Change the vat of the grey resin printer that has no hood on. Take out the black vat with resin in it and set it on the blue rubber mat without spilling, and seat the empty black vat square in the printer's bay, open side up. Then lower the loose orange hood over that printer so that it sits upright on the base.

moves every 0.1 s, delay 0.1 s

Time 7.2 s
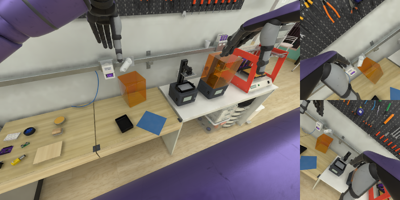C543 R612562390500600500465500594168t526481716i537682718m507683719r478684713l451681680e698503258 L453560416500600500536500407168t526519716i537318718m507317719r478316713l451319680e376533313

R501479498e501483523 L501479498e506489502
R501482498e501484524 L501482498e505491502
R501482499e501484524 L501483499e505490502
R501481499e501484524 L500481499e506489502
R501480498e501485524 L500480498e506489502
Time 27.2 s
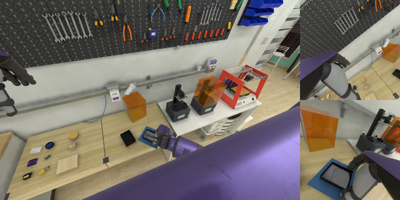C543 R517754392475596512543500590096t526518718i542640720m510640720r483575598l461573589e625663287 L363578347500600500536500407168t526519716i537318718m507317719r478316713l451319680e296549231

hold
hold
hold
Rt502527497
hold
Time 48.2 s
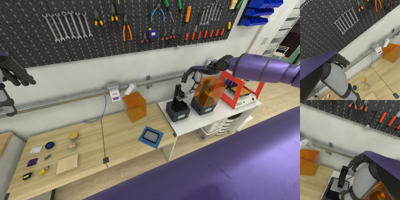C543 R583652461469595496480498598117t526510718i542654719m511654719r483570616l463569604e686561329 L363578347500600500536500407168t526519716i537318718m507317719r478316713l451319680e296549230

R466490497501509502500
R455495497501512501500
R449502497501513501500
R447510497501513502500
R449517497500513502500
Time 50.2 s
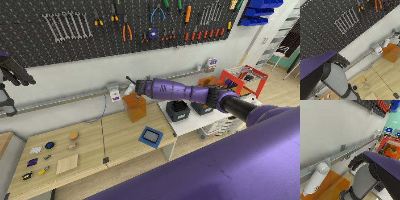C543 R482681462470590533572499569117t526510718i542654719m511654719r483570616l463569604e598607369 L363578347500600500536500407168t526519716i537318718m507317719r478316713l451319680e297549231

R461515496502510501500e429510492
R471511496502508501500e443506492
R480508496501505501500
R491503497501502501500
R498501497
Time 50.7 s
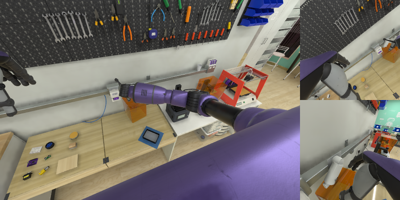C543 R466688462474589538582500557117t526510718i542654719m511654719r483570616l463569604e569612366 L364579347500600500536500407168t526519716i537318718m507317719r478316713l451319680e297549231

R502500498
hold
hold
hold
hold
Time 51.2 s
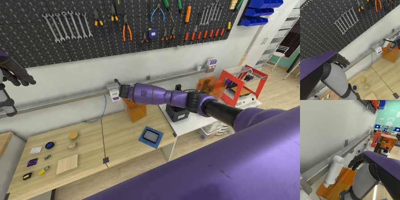C543 R466688462473588539582500557117t526510718i542654719m511654719r483570616l463569604e569613366 L363578347500600500536500407168t526519716i537318718m507317719r478316713l451319680e297549231

R500499499
hold
hold
hold
Rt500498500i500503500
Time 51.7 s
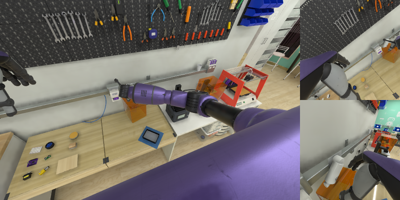C543 R466689462473588539582500557117t526510718i542654719m511654719r483570616l463569604e569613366 L363578347500600500536500407168t526519716i537318718m507317719r478316713l451319680e297549230

Rt500486500i499516497m500509499r499500505l500499502
Rt497473496i497535490m499525494r498508542l501498527
Rt499462490i496539487m497542488r492565583l496526567
Rt502468488i496525490m497532489r496610571l489594571
Rt502477490i498518491m498518493r496619525l486630523
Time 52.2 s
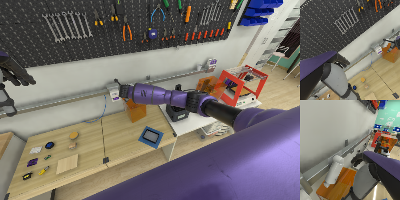C543 R465689462473588539582500557168t525474711i538694708m509690710r477610691l461582663e569613366 L363578347500600500536500407168t526519716i537318718m507317719r478316713l451319680e297549231

Rt499487494m499512494r502569495l493590489
Rt495494496r502527493l501534483
Rt500498497r502507497l501511491
R499503500l500509493
R497511503t502499499
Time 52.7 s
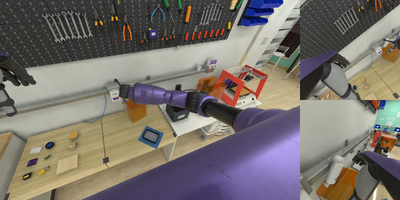C543 R465689462473588539582500557168t525458702i537707701m507707702r478707696l451701665e569613366 L363578347500600500536500407168t526519716i537318718m507317719r478316713l451319680e297549231

R496519506
R495523507
R494523507
R495522506e470502493
R496519505
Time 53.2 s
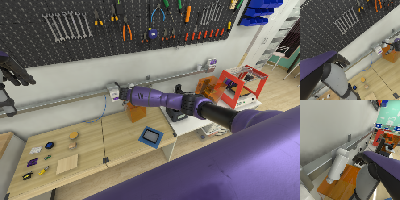C543 R463700466473589538582500557168t525457701i537707701m507707702r478708696l451705662e562615363 L363578347500600500536500407168t526519716i537318718m507317719r478316713l451319680e297549230

R497515504
R498509502
R500503500
hold
hold
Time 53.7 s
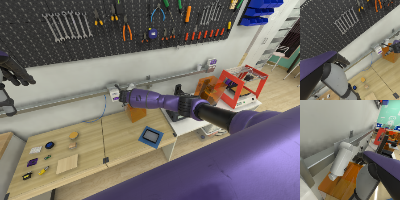C543 R461707469473588538582500557168t525457701i537707701m507707702r478708696l451705662e557616362 L364578347500600500536500407168t526519716i537318718m507317719r478316713l451319680e297549231

hold
hold
R500499498t502505502i500496504m500496504r500496504l500495505
Rt502505503i500495505m500495505r500495504l500494505
Rt501505503i500494505m500495505r500495504l500494505
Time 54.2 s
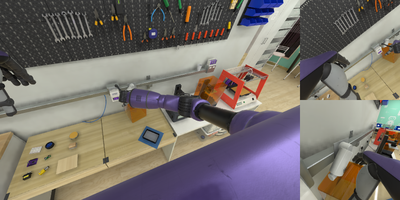C543 R461707468473588539582500557168t526460702i537705703m507705705r479706698l451701665e557617362 L364578347500600500536500407168t526519716i537318718m507317719r478316713l451319680e297549231

Rt500503502i500494505m500494504r500495504l500496503
Rt500501500i500494504m500494504r500496504l500498502
Rt500501500i500493504m500494504r500495504l500498502
Rt500503502i500494504m500495504r500495504l500497503
Rt500504503i500495503m500495503r499495504l500494504
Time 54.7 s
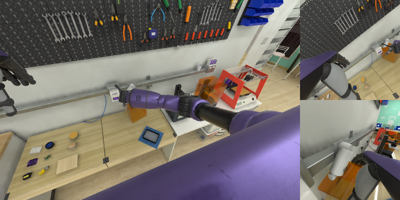C543 R461707468473588539582500557168t526464705i536694711m507695712r479698704l451696670e557617362 L363578347500600500536500407168t526519716i537318718m507317719r478316713l451319680e297549231

Rt500504503i500495503m500494503r499495504l500493505
Rt500504503i500495503m500495503r500494504l500501500
Rm500495503r500493503
Rt500505503i501496503m500495503r500493503
Rt500505503i501500500m500495502r500494502
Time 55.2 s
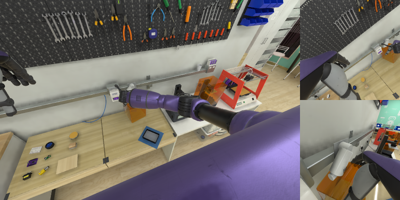C543 R461707468473588539582500557168t526470710i536688715m507687717r478688711l451692673e557617362 L363578347500600500536500407168t526519716i537318718m507317719r478316713l451319680e297549231

Rt501500500m500495502l500502499
Rt500505501i500490504m500499500r500501500
R499501499t500516504i499486505m500498500r500497501
Rt500525507i499484505m500496500r500496501l500498502
Rt500525506i499481506m500493501r500495501
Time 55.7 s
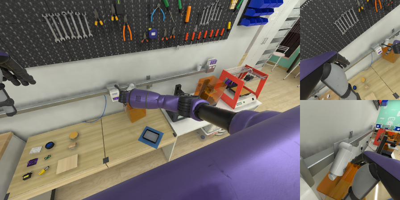C543 R461706468474588539582499557168t526474712i537690716m507684719r478684712l451694671e557617362 L363578347500600500536500407168t526519716i537318718m507317719r478316713l451319680e297549231

Ri499480506m500492501l500497502
Rl500490507
Rt499523505r500494502
hold
Rt496524505l502496502
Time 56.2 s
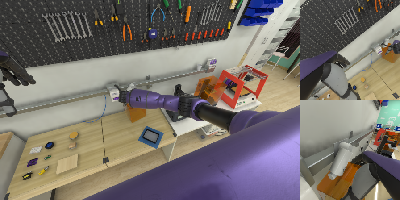C543 R461706468474588539582499558168t529474712i537689716m507684719r478683713l450685677e557617362 L363578347500600500536500407168t526519716i537318718m507317719r478316713l451319680e297549231

R501499500
R501493500
R500486499t493524505m500492501r501496501l503498501
R500480493
R500480486
